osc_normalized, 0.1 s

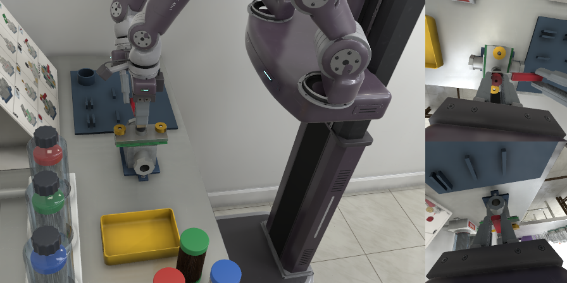R 458 -38 964, -2 62 -78, -100 -5 -1, 23. L 453 69 994, -1 1 -100, -5 -100 -1, 23. Base. Camera 607 945 1698, -28 -71 -65, -96 25 14

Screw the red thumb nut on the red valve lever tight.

[0.000, 0.000, 0.000, 0.000, 0.000, 0.000, 0.52, 0.000, 0.000, 0.000, 0.000, 0.000, 0.000, 0.18, 0.000, 0.000, 0.000]
